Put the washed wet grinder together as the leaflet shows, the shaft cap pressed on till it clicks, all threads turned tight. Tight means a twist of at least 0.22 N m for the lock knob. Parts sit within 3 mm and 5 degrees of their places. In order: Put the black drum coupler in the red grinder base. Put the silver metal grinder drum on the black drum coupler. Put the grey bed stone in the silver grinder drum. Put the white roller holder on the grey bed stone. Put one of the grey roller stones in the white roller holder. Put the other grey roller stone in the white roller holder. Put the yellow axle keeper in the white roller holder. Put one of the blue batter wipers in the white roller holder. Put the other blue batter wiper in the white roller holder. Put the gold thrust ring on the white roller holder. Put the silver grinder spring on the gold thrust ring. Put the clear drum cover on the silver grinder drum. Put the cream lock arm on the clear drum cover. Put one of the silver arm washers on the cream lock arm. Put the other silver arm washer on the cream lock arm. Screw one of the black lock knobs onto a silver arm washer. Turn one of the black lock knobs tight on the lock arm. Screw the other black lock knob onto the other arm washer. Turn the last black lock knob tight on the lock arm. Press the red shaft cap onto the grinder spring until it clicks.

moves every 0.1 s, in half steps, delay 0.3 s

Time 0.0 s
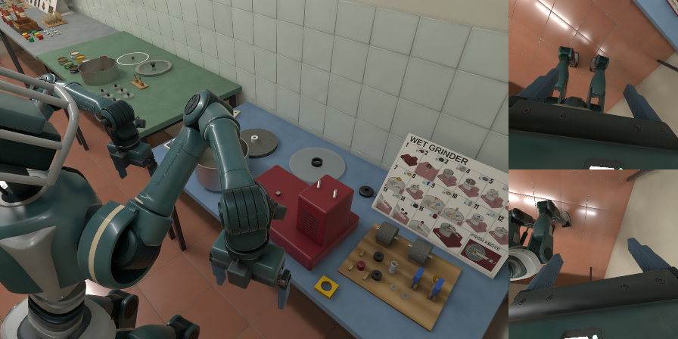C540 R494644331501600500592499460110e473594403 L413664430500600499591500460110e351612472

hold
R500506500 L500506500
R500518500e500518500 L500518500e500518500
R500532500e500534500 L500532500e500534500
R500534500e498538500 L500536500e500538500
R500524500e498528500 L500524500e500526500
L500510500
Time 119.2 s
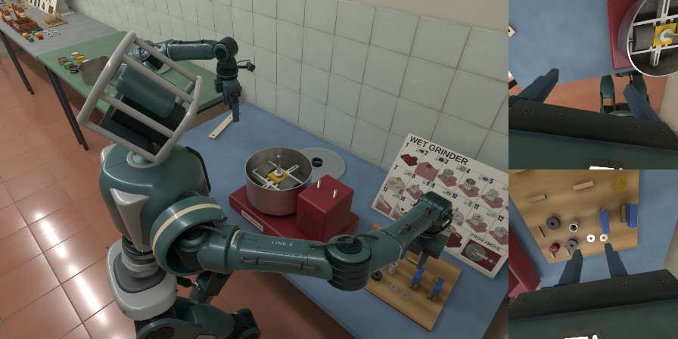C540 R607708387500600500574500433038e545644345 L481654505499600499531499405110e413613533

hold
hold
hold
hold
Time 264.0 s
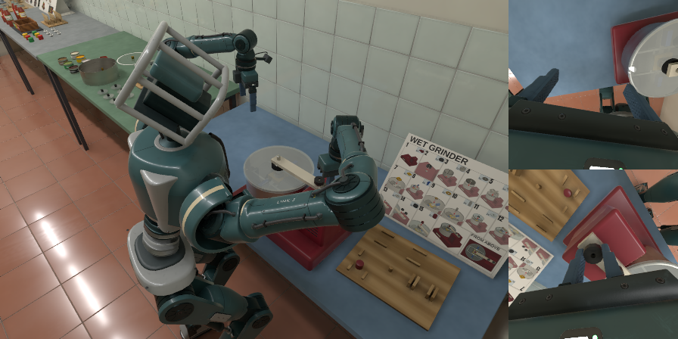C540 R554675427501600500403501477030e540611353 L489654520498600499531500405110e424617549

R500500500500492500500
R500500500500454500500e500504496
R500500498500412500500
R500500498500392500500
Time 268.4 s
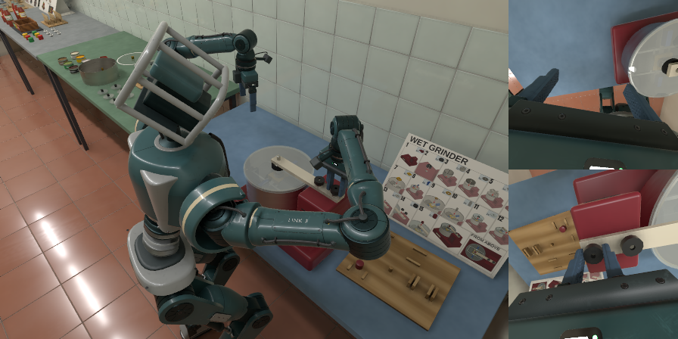C540 R553676427500600500439501579031e548630353 L489654520498600499531500405110e424617549

R500500500500612500500
R502500500500612500500e496488498
R502500500500612500500
R502500500500612500500
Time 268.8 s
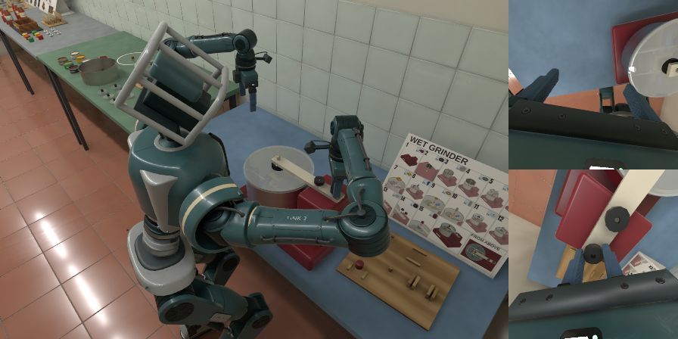C540 R553676427500600500517500599031e548628352 L489654521498600499531500405110e424617549

R502500498500612500500e494486498
R502500498500612500500
R502500498500612500500
R500500498500612498500e492484497
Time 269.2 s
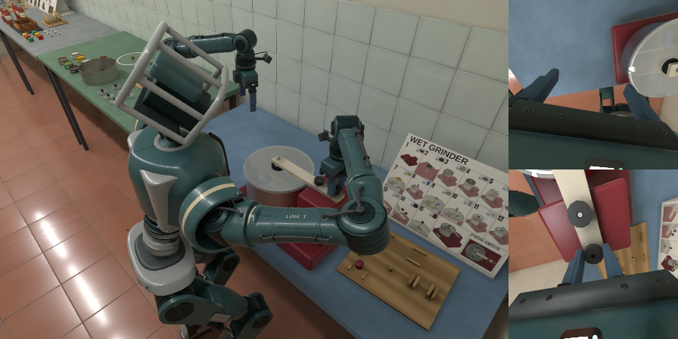C540 R553676427500600500584500555031e547626352 L489654520498600499531500405110e424617549

R500500498500612498500
R500500498500612500500
R500500496500610500500e494486500
R500500498500610500500
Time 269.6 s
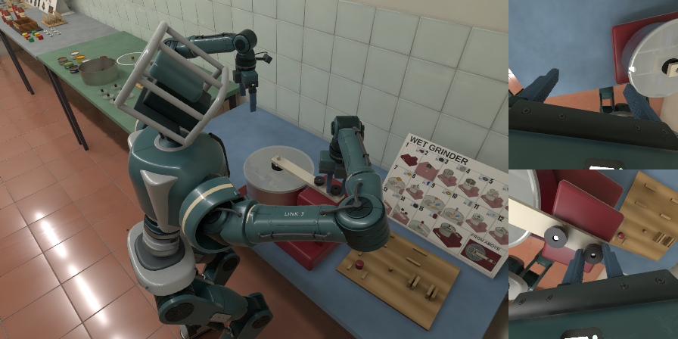C540 R554676427500600501597500475031e546623352 L489654521498600499531500405110e424617549

R500500498500612500500e492480499
R498500498500612500500
R498500498500612500500
R498500498500612500500e492482501
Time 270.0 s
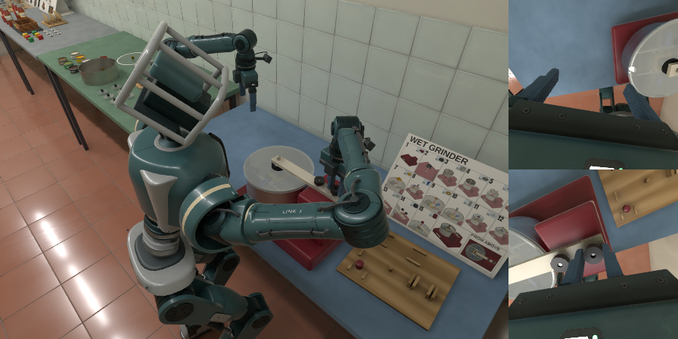C540 R554676427500600501548501412031e545620352 L489654521498600499531500405110e424617549

R498500498500610500500
R498500498500610500500e490478503
R498500498500612500500
R498500500500612500500
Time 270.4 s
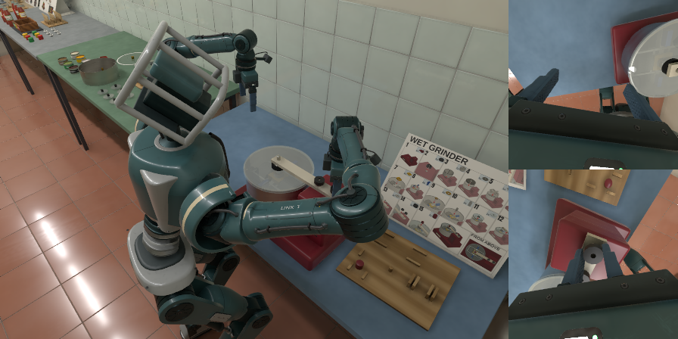C540 R554676427501600501468501405031e543616352 L489654521498600499531500405110e424617549

R498500500500604500500e490480505
R498500500500566500500
R498500500500524500500
hold
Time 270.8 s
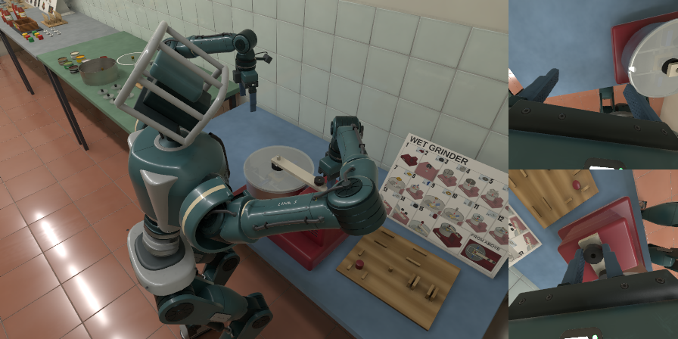C540 R554676427501600500409501458031e541612353 L489654520498600499531500405110e424617549

hold
R498500500500500500511
hold
hold
hold
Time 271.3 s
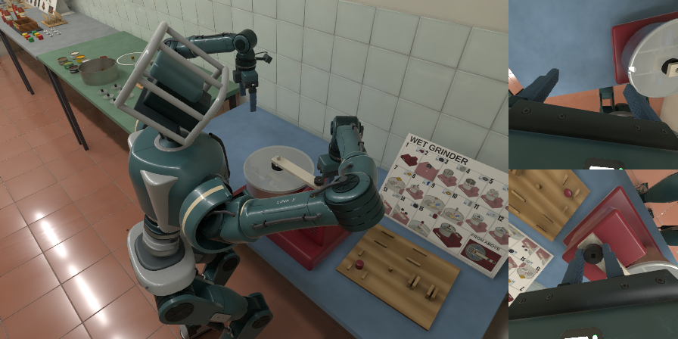C540 R554676427501600500403501477031e540611353 L489654520498600499531500405110e424617549

R500500500500492500500
R500500500500454500500
R500500500500412500500
R500500498500392500500e508518495
